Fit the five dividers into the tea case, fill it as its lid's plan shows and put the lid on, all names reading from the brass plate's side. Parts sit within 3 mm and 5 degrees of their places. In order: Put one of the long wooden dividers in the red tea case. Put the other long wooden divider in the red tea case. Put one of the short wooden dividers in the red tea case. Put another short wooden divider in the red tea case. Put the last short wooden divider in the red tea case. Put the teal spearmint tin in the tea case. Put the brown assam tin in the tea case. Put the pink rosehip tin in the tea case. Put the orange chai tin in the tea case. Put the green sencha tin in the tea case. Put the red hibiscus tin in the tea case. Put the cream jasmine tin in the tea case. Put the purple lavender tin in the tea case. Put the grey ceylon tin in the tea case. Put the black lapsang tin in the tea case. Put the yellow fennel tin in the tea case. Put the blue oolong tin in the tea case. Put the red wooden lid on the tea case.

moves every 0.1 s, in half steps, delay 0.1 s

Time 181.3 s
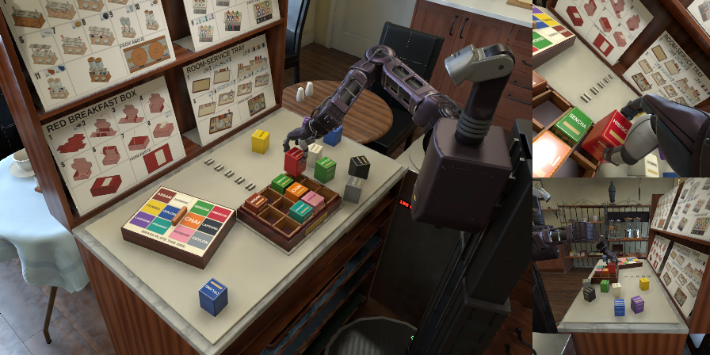C540 R529707532501600499425501566047t513509605i520568606m506568605r491536547l482535543e590644566

R500522506489498500500e513500507
R500524506486500500500e515502507
R503524503e511508506
R503522503e507510504
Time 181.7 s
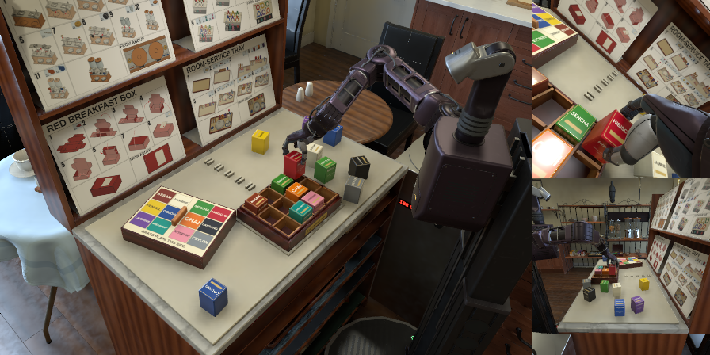C540 R529712533502600491424507565047t513509605i520568606m506568605r491536547l482535543e592645568

R500518506
R500518508
R500518500506500500500
R502520490513500502500
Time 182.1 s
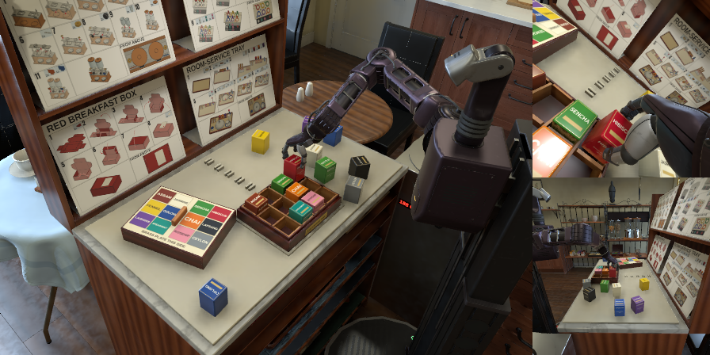C540 R529716535501600491424507565047t513509605i520568606m506568605r491536547l482535543e592647568

R500526483516500502500
R500532483514500500500
R502534490508500500500
R501530496
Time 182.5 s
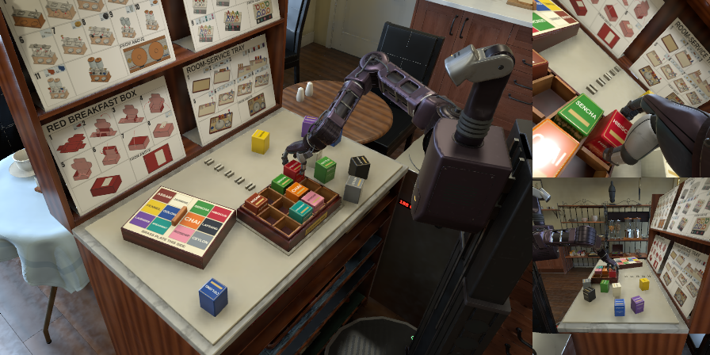C540 R529723533501600501424500565047t513509605i520568606m506568605r491536547l482535543e585650565

R501520499
R503512497
hold
hold
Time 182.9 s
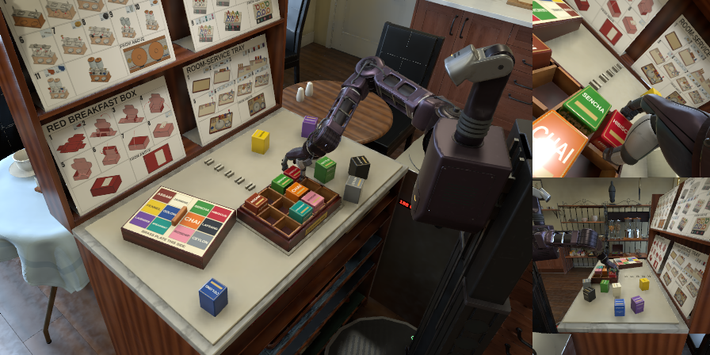C540 R529727533501600501424500565047t513509605i520568606m506568605r491536547l482535543e585652565

R500500497
hold
Rt500517498i500492499m499491498
Rt500506500i500497500m500497500
R500498497t500499500i500501500m500501500
Rt500497500i500503500m500503500
R501496499t500496500i500505500m500505500
R501484499t500494500i500507500m500507500r500500503l500500502
R503466500t500494500i500506500m500507500r500499503l500499503e510476504
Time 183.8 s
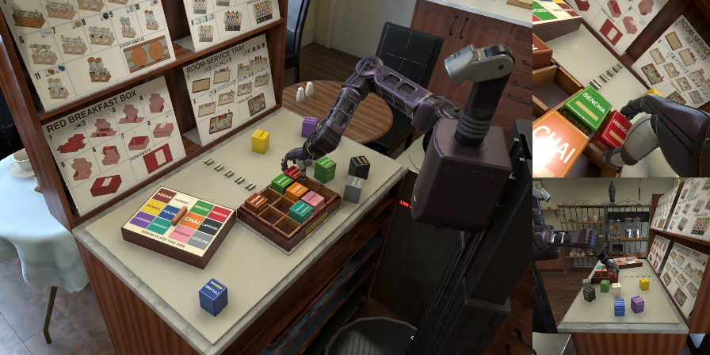C540 R529726533501600501424500565055t513505605i520573606m505573606r491536547l482535543e585652565

R511452517500496500500t500495500i500505500m500506500r500498506l501498505e534468515
R522446537500492500500r500500504e562468527
R538460566500490500500r500500503l500500502
R548480587500486500500r500500502l500500501
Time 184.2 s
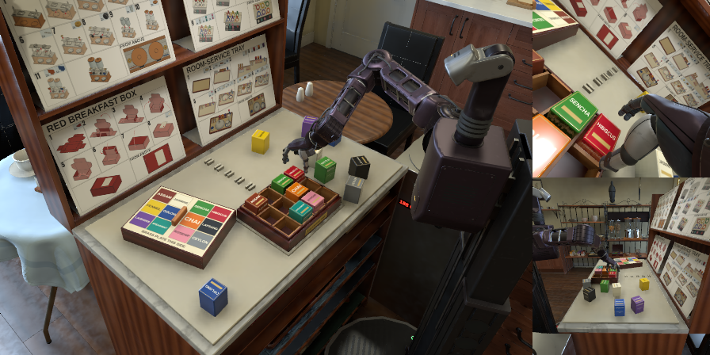C540 R532716538500600501422500562068t513499605i520579606m505580606r492534553l482533548e597646570

R554494596500484500500l500500501e637528535
R552498594500484500500r500500502l500500501e633540522
R548502587500484500500r500500501l500500501e614538509
R541506577500486500500
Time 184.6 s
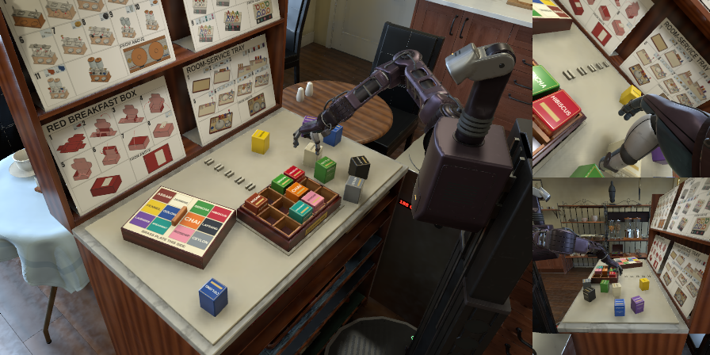C540 R542715559500600500415500553068t513499605i520579606m505580606r492534555l482533549e624653575

R529510556500490500500
R518514533500494500500
R508510514
hold
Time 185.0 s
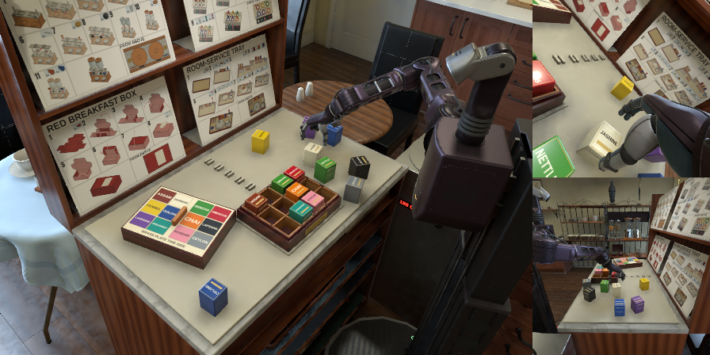C540 R548717569500600500412500547068t513499605i520579606m505580606r492534555l482533550e632655574

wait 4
R499500499
hold
hold
hold
R500514497
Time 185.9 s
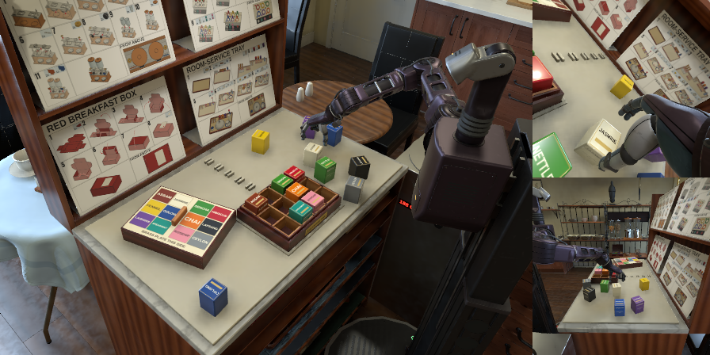C540 R548718570500600500412500547068t513499605i520579606m505580606r492534555l482533550e632655574

R500528497
R500538497
R500540497t500505500i500495500m500495500
R500536497t500511500i500489500m500489500
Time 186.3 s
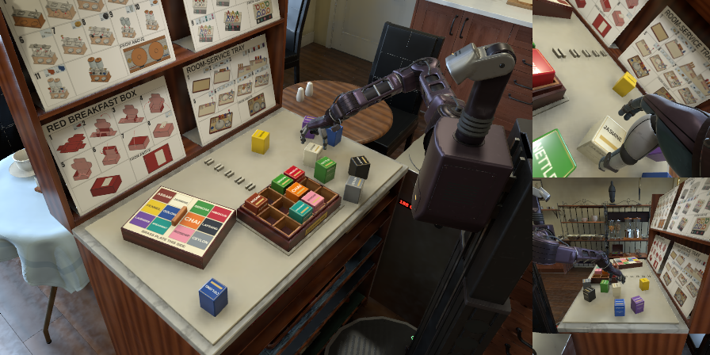C540 R548725570500600500412500547066t513500605i520578606m505579606r492534555l482533550e630656575

R500526497t500511500i500490500m500489500
R500514497t500509500i500496500m500495500
Rt500498500m500498500
Rt500506500i500496500m500496499
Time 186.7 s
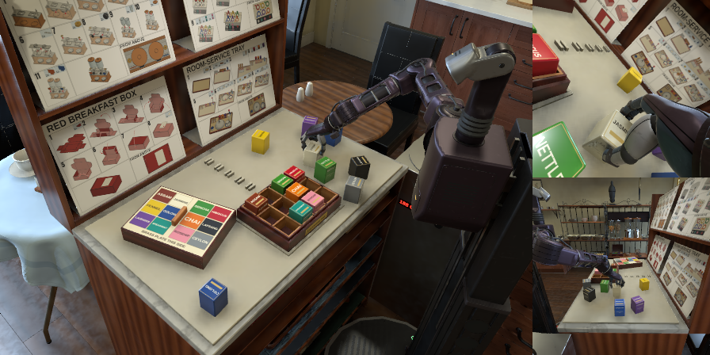C540 R548729570500600500412500547050t513508605i520570606m505570606r492534555l482533550e628657575

Rt501514499i499492499m500492498r500500498l501500498
Rt501521497i499489499m500490498
Rr500500498
Rt501522496i499488498m500489497r500500498l500500498
Rr500500498
R499496499m499488498r500500498l500500498
R499482499i499489499m499489498r500500498l500501498
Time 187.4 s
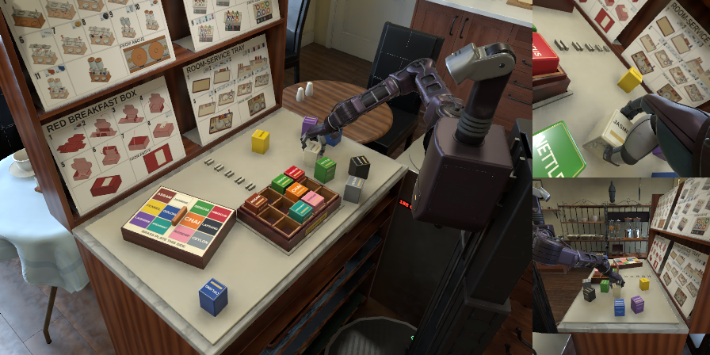C540 R548729570500600500412500547047t513509605i520568605m506568605r492534552l482533546e628657575

R499464499
R500442497r500500498l500501498
R497422491
R484414471500502500500
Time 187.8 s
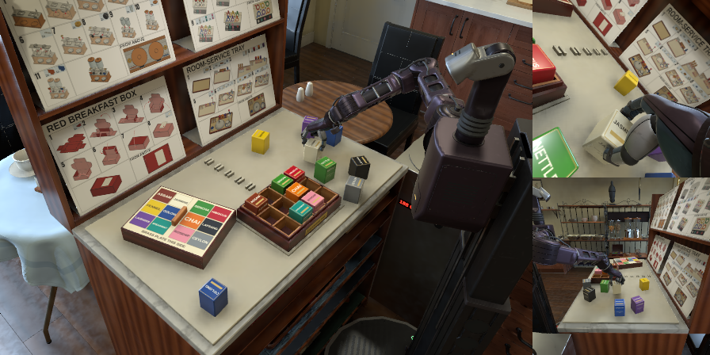C540 R548717569500600500412500547047t513509604i520568605m505568605r492534549l482534544e632655574

R466420447500504500500r500501498l500501499
R449444421500508500500
R438470407500510500500e397468497
R434490400501510499500e381466489
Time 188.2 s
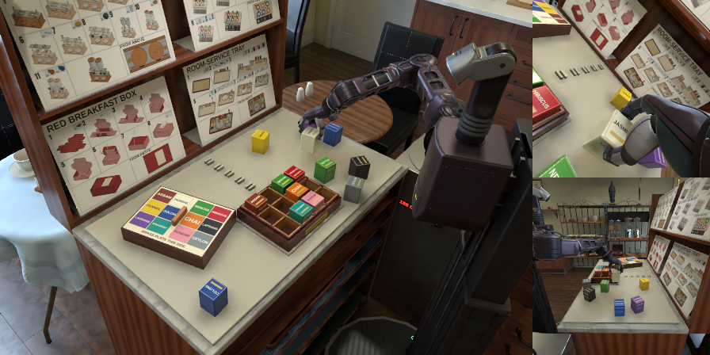C540 R540706558500600500414500551047t513509604i520568605m505568605r492535547l482535543e618650575

R434496400500510500500r500501500e373474475
R435500398500510500500e371464461
R435500398500510500500e371448444
R435498398500510500500e375436426
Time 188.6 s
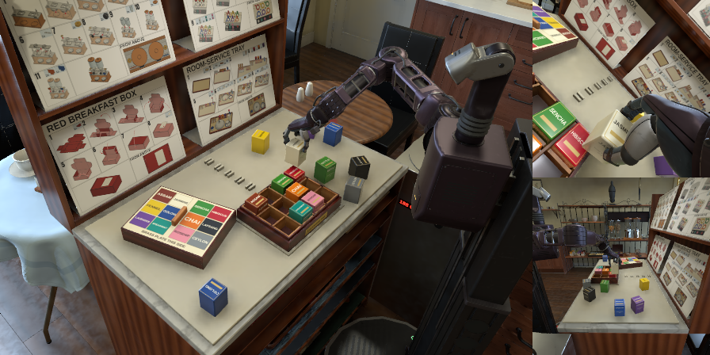C540 R525705534500600500419500558047t513509604i520568605m505568605r492536547l482535543e590642566

R435498401500512500500e384440412
R442498408501510501500e403454411
R449500419500508503500e422470417
R463504439499506501500e445490437
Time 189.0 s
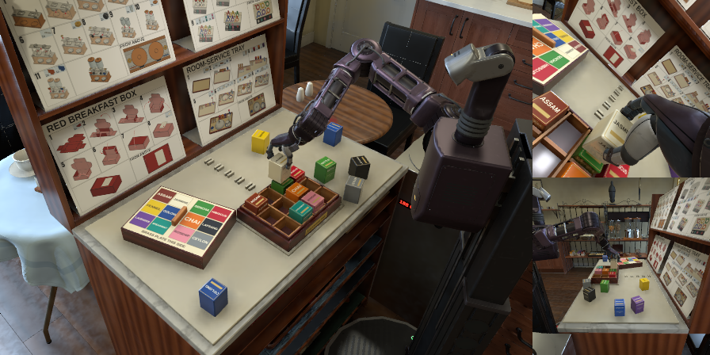C540 R513706517500600500423500564047t513509604i520568605m505568605r492536547l482535543e569632548

R475506457500504500500e464500457
R489504477500502500500
hold
hold
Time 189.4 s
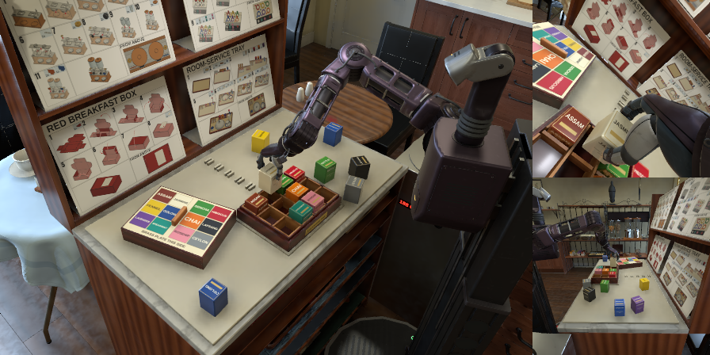C540 R508707510500600500425500566047t513509604i520568605m505568605r492536547l482535543e564632542

hold
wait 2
R503498497
hold
hold
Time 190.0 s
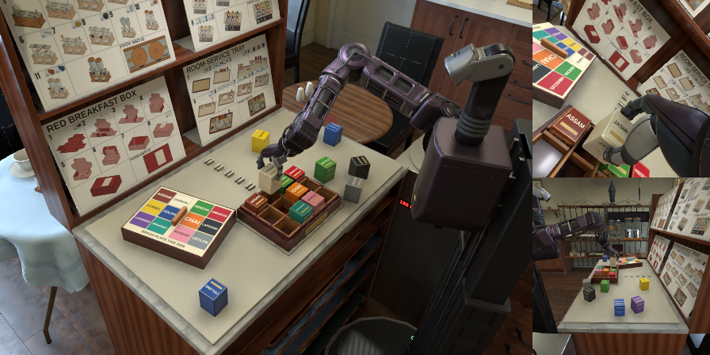C540 R509707510500600500425500566047t513509604i520568605m505568605r492536547l482535543e564632542

R501498499
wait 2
R501506501493500501500
R503516503484500504500
R504524504482500504500
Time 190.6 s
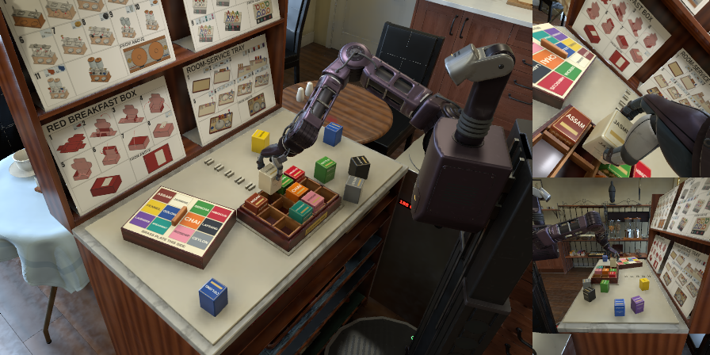C540 R509708510499600495425503566047t513509604i520568605m505568605r492536547l482535543e566634545

R504526504483500503500
R503524503487500501500
R501522501
R500518506
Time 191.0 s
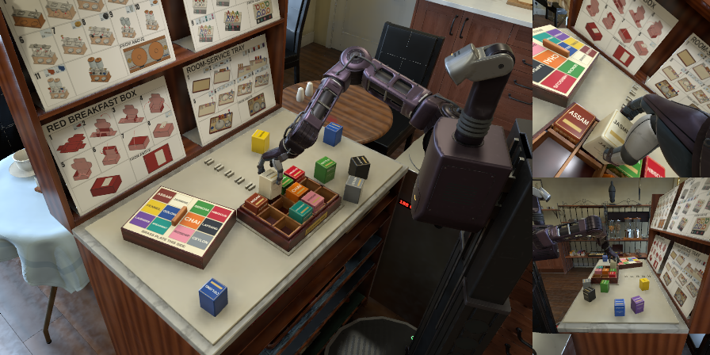C540 R509714511498599486425508565047t513509604i520568605m505568605r492536547l482535543e567639549

R500518508503500500500
R500518500510500499500
R499518487516500499500
R499526482520500498500e467506463
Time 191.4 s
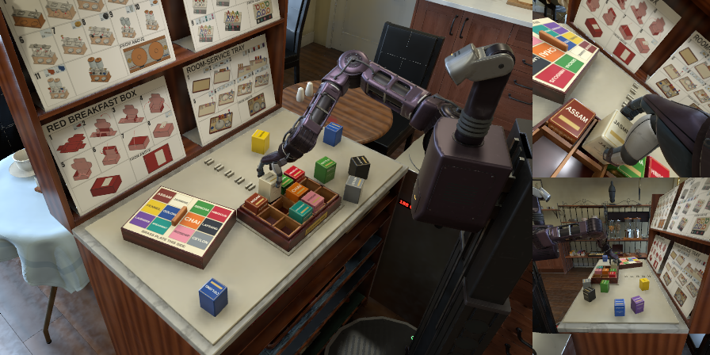C540 R509718512499600491425505566047t513509604i520568605m505568605r492536547l482535543e565641546

R500532483518500499500e468514464
R500532489510500499500e478516474
R501530496
R503520497
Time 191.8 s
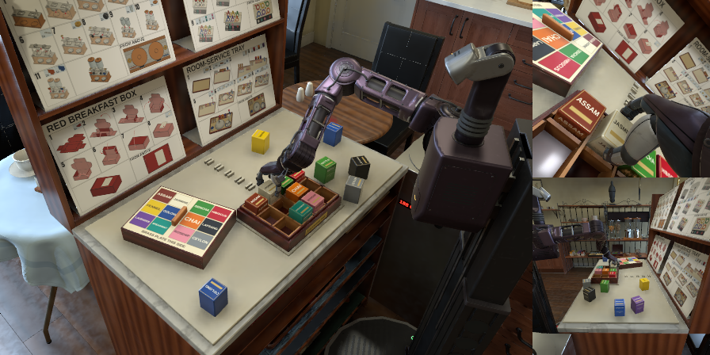C540 R508725510500600499425500566047t513509604i520568605m505568605r492536547l482535543e560644541

R503510497501500501500
hold
hold
hold
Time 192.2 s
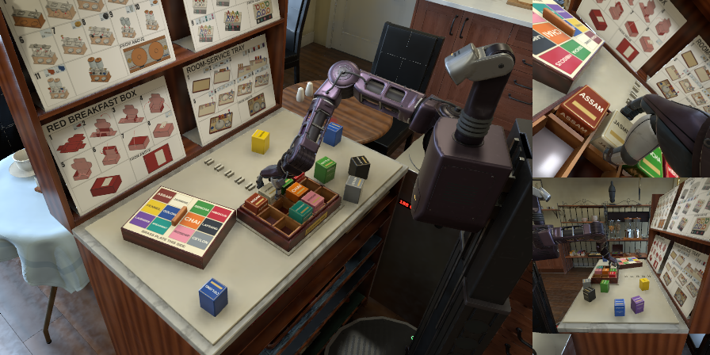C540 R508727510499600500425500566047t513509604i520568605m505568605r492536547l482535543e560645540

hold
R501498499t500511499i500494499m500495499
Rt501500500i500499500m500499500
Rt500498500i500502500m500502500
R500494497t500497500i500505500m500504500
R501478499t500494500i500508500m500508500r500500501l500500501
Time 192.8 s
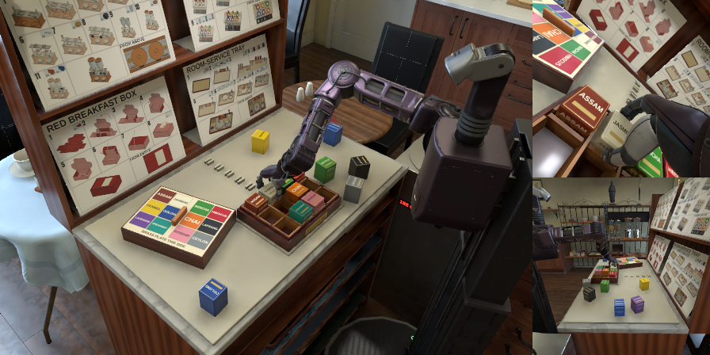C540 R508726510500600500425500566051t513506604i520569605m505569605r492536547l482535543e560645541

R503460503t500499500i500503500m500503500r500499504l500500502
R512448524500508500500t500494500i500506500m500507500r500499503l500498504
R522446551500518500500t500496500i500505500l500499502
R535462583500528500500r500498503l501498504e549472548
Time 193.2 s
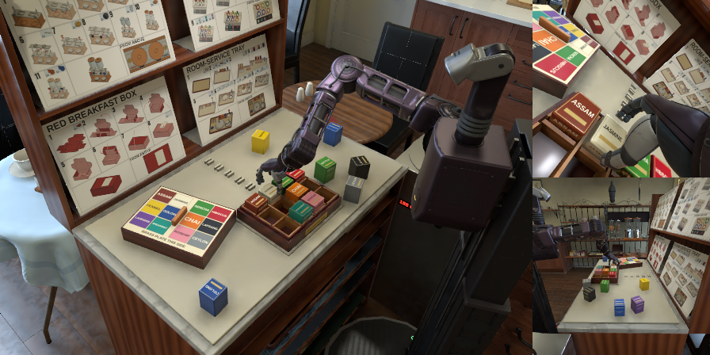C540 R510718514499600500427500569064t513501605i520577606m505577605r492535550l482534546e565639546

R544482603501532499500r500498503e556486555
R545494613500536497500l501499503e560496556
R545500613500536500500r500500502e561500552
R545500613500536500500l500500501e563502548
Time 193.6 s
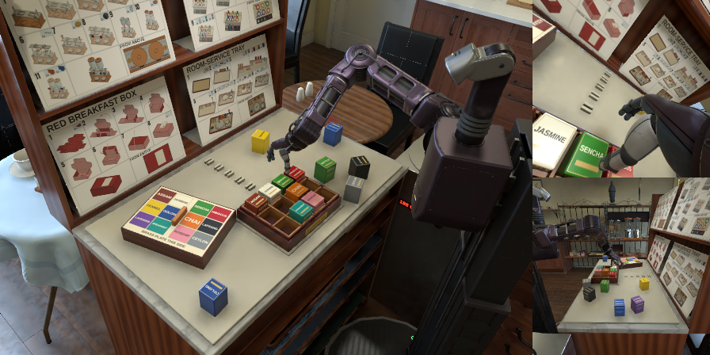C540 R518715536500600499445501584068t513499604i520580606m505579605r492533554l482533549e577637557

R546498611501536499500e560508542
R546498611501536499500r500501501e562506538
R546498614501536499500
R545498613501536499500
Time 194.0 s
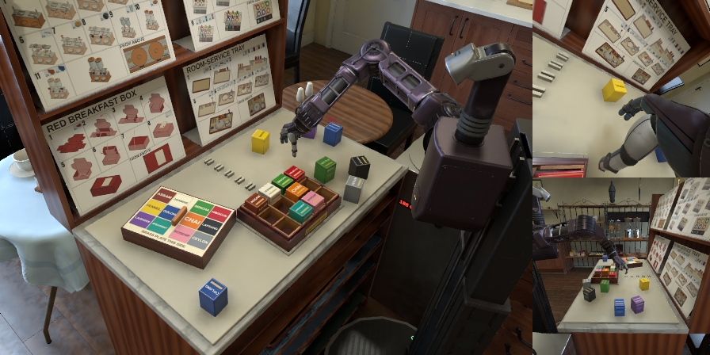C540 R527715560500600499469501595068t513499604i520580606m505579605r492533555l482533550e590639566

R545498613501538499500
R545500610503536500500e542508518
R545500613503536500500
R545498613501536501500
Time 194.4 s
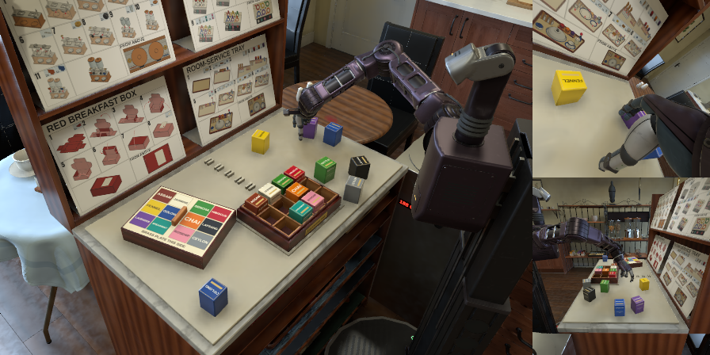C540 R537715585500600500495500600068t513499604i520580606m505579605r492534555l482533550e600641570

R545498610500536500500
R541502603501534499500
R535504591503528500500
R524510563503520500500
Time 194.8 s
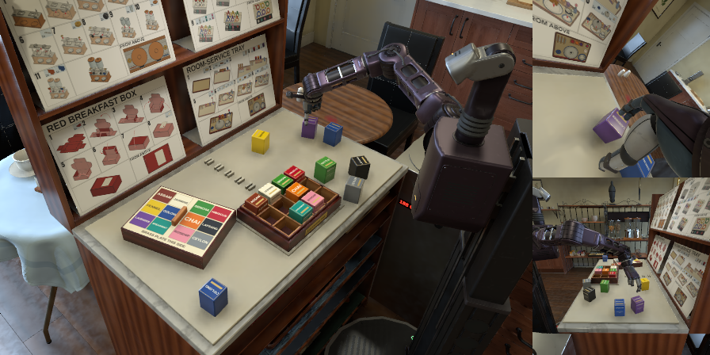C540 R546715608500600499521501598068t513499604i520580606m505579605r492534555l482533550e603645571

R515512538501512499500
R507508516501506499500
R503502503
R500500497501500501500
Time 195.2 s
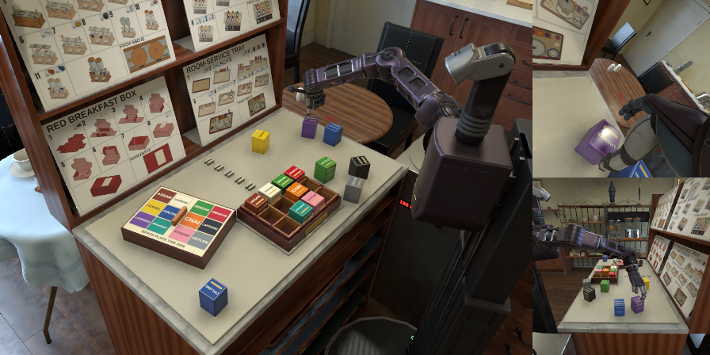C540 R548717616501600499529500596068t513499604i520580606m505579605r492534555l482533550e601647571

hold
R500500497
R501512496
R503526497501502501500
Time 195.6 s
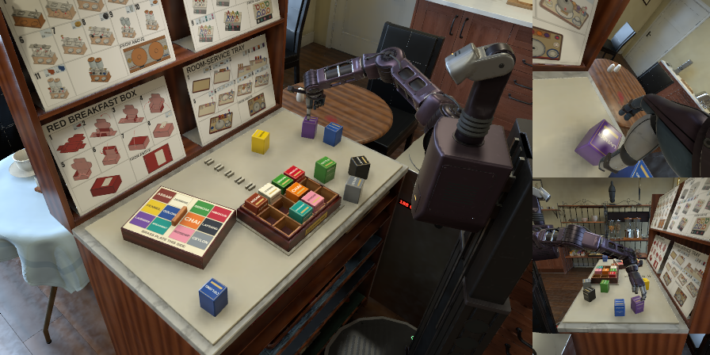C540 R548718616500600500529500596068t513499604i520580606m505579605r492534555l482533550e601648571

R503538497
R500540497t500506500i500495500m500494500e494530500
R500534497t500512500i500489500m500488500e496532501
R503526497t500512500i500489500m500488500e499518499
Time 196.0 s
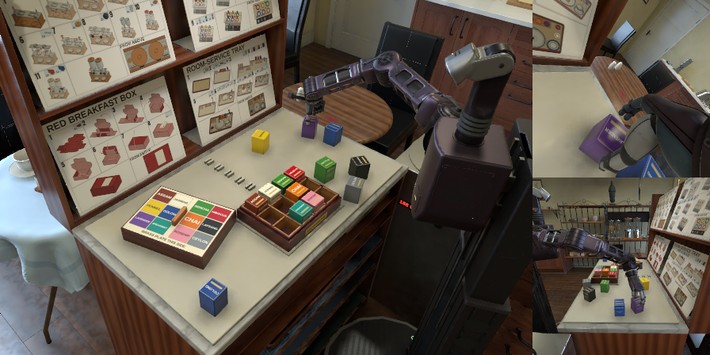C540 R548726615500600500529500596062t513502605i520577606m505576605r492534555l482533550e600653571

Rt500501500i500501500m500499500
Rt500508500i500498500m500497499r500500499l500500499
R500500497t501516498i499494499m500493498r500500497l500500498
R501500499t501521497i499490499m500490498l501500498
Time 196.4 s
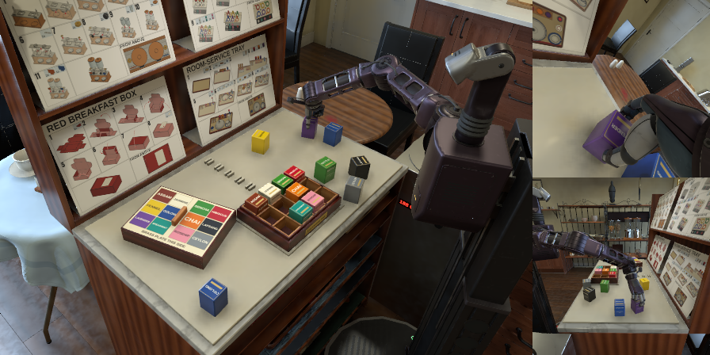C540 R549728615500600500529500596049t513509605i520571606m505570605r492534555l482533549e599654571

Rm500490498r500500498l501500498
Rt501522496i500489499m500487498r500500498l501500498
Rr500500498l500500498
Rr500500498l500500498
R500496497r499500498l500500498
R500486497
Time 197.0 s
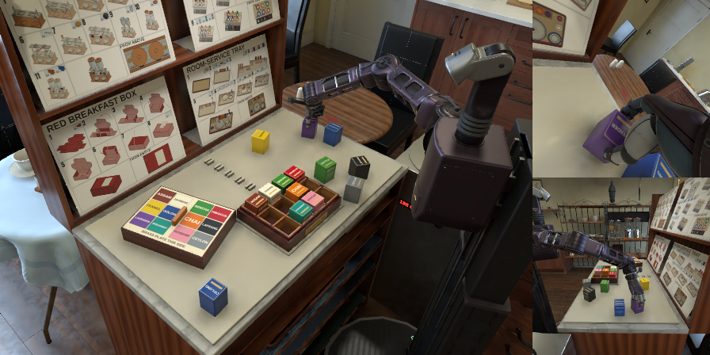C540 R549729615500600500529500596047t513510605i520569605m505569605r492534550l483533545e599654571

R500470497r500501498l500501499
R503448497
R501432496
R500422497
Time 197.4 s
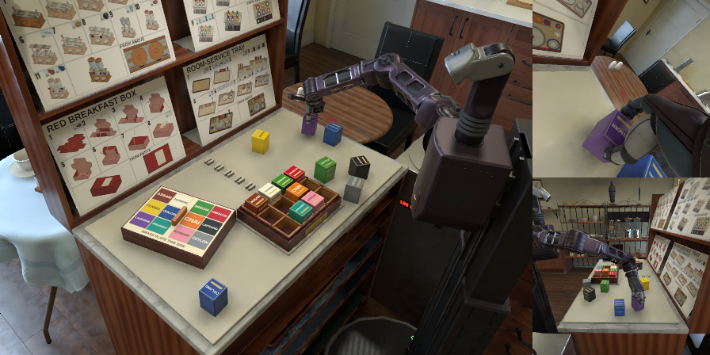C540 R549721615500600500529500596047t513510605i520569605m506569605r492534548l482534544e603650572

R500420497r499501499l500501499
R501436499
R501456499e507480499
R500476497
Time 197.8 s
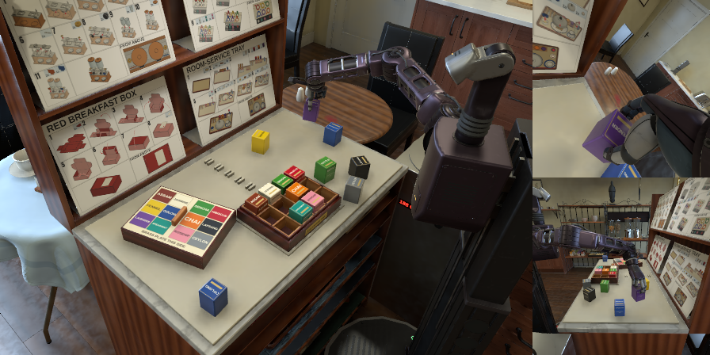C540 R549707615499600500529500596047t513510605i520569605m506569605r491535548l482535543e606646572

hold
hold
hold
hold
B500500506
